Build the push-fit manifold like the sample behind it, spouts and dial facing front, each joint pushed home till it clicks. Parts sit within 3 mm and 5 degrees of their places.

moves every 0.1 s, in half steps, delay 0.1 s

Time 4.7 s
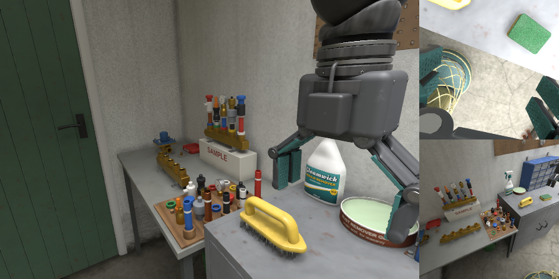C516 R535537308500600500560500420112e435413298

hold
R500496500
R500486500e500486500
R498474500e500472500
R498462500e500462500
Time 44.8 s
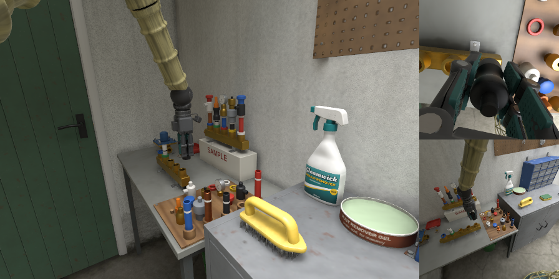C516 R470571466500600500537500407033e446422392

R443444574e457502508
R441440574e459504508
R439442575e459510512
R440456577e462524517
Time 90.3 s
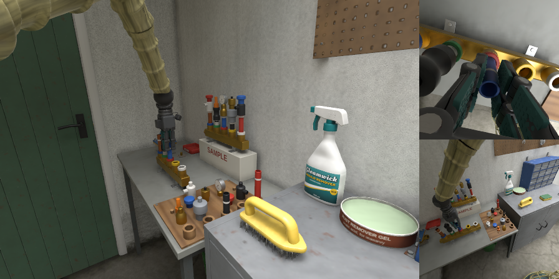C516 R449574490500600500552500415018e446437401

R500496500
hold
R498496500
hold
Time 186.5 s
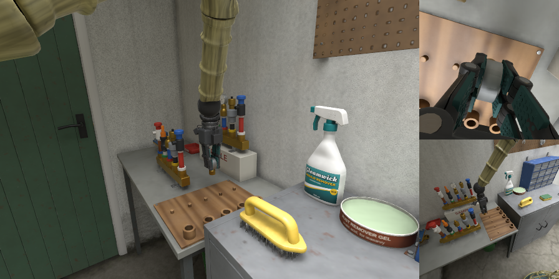C516 R498581449500600500585500552019e505434370

R453436573
R451436573
R451436571
R449436569
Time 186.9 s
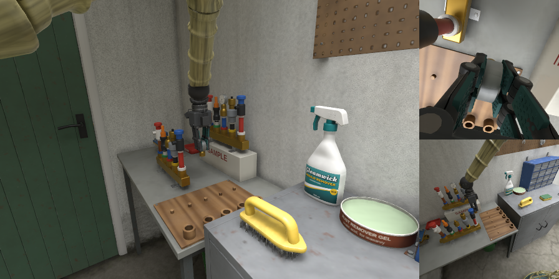C516 R487565467500600500586500552019e497431375

R442436566e461496525
R436436561
R428438552
R423444543
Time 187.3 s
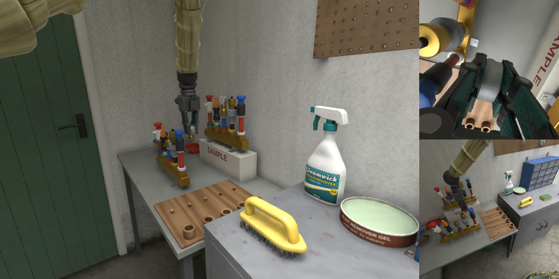C516 R477553480500600500585500552019e488430381

R414468534
R406494525
R421514513e461506523
R442518504
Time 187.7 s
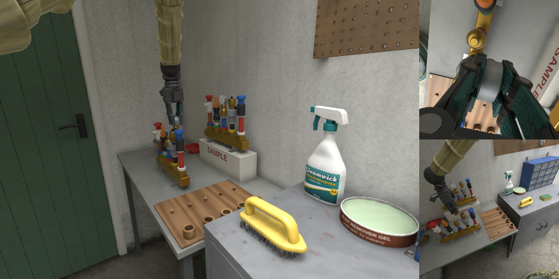C516 R456545489500600500585500552019e475428387

R471510498
R492502499
R500500500
hold
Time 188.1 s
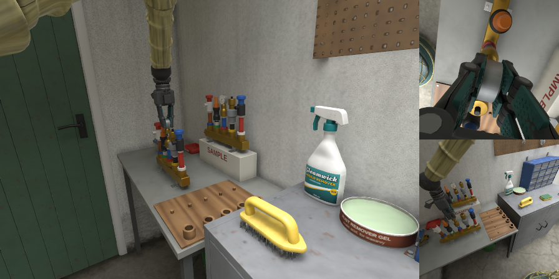C516 R449547490500600500585500552019e472429389

hold
hold
R500506498
R500516500
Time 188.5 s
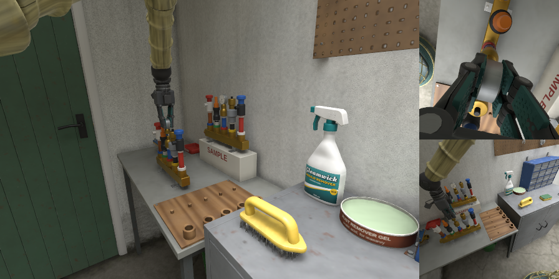C516 R449547490500600500585500552019e472429389

R500524500
R500524500
R500520498
R498520500
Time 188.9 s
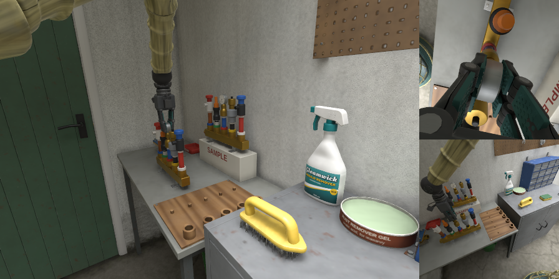C516 R449552490500600500585500552020e472431390

R498530500
R500538500
R500540500
hold
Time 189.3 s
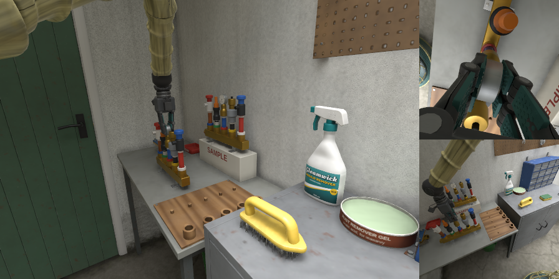C516 R449555490500600500585500552019e471433392

hold
R500518500
R500500500
R500496500
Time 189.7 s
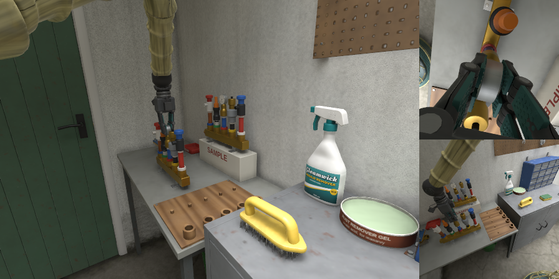C516 R449555490500600500585500552019e471433391

hold
R500494500
hold
R500496500500500500512
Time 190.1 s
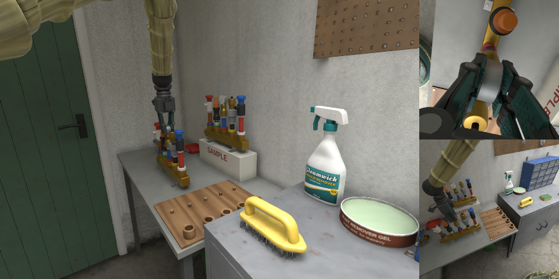C516 R449555490500600500585500552019e471432391

hold
hold
hold
R498496500
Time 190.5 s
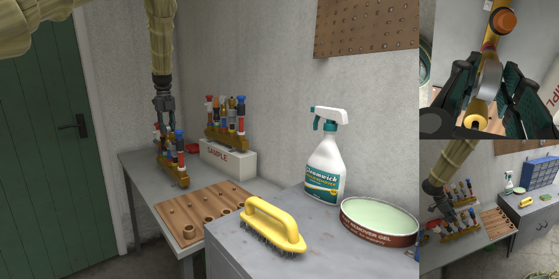C516 R449554490500600500585500552032e471432391

R498476498
R498448498500500500540e508478483
R495418493500508500540
R488402485500522500540
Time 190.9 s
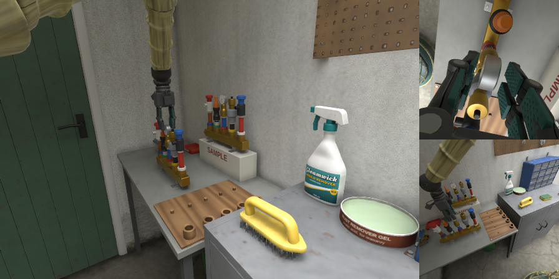C516 R449546489500600500586500551048e472429389

R476414475500548500540
R467436466500572500540
R467454466500584500500
R469462468500584500500e440446476
